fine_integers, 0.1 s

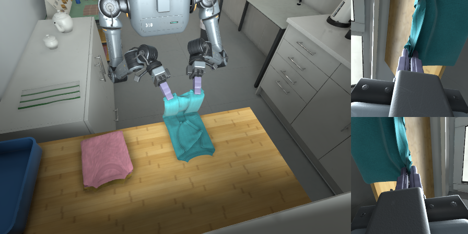R 525 -82 1037, 82 24 -51, 53 0 85, 6. L 525 43 1037, 82 -24 -51, -53 0 -85, 6. Base. Camera 1073 -231 1600, -60 20 -77, 28 96 3
52464,-8158,103716,15449,17684,11193,637,52473,4274,103724,-15418,17714,-11271,638,0,0,0

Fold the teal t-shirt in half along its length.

52180,-8166,103592,15473,17705,11174,630,52195,4258,103617,-15441,17729,-11255,605,1277,-92,-1
